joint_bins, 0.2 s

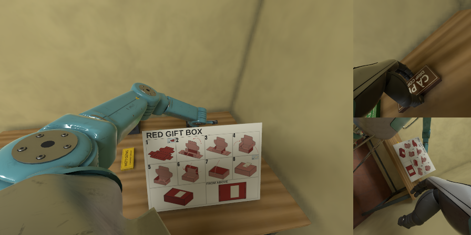R joints 38 100 -70 130 -36 17 74, 330 -292 125, 33 15 -93, 24 94 24, 70, tips 15 4 124, 21 89 126, 4 89 125. L joints 81 47 -109 63 50 -60 106, 574 493 15, 1 1 -100, -41 -91 -2, 51, tips 15 -13 124, 21 -79 125, 4 -80 125. Torso joints 307. Base. Head 51 38. Camera 122 67 595, 49 62 -61, 78 -62 0

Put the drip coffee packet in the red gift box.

128 128 127 128 129 128 127 187 128 128 128 128 128 128 128 128 128 129 129 128 130 128 126 128 96 128 128 128 128 128 128 128 128 128 128 128 128 128 128 128
